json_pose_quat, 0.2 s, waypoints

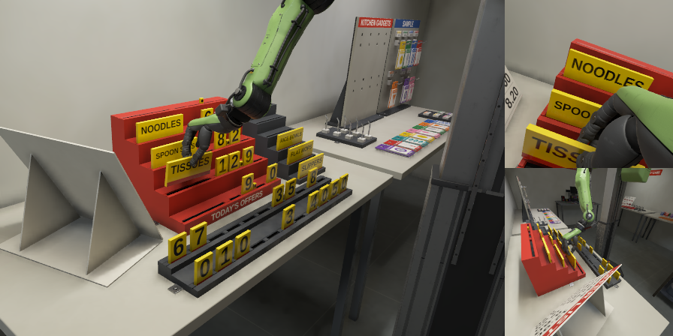R 89 -687 161, 21 -23 -95, -36 -92 15, 3, tips 15 37 125, 24 54 126, 7 56 125, -11 44 55. Base. Camera 927 -187 526, -86 -35 -36, -39 92 7
{"arm": {"position": [0.089, -0.687, 0.161], "rotation": [0.098, 0.972, -0.173, 0.126], "gripper": 0.003, "thumb": [0.015, 0.037, 0.125], "index": [0.024, 0.054, 0.126], "middle": [0.007, 0.056, 0.125], "ring": [-0.011, 0.044, 0.055]}, "base": [0.000, 0.000, 0.000]}

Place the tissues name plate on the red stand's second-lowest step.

{"arm": {"position": [0.086, -0.687, 0.151], "rotation": [0.093, 0.973, -0.173, 0.124], "gripper": 0.000, "thumb": [0.018, 0.053, 0.119], "index": [0.022, 0.045, 0.123], "middle": [0.006, 0.050, 0.122]}}
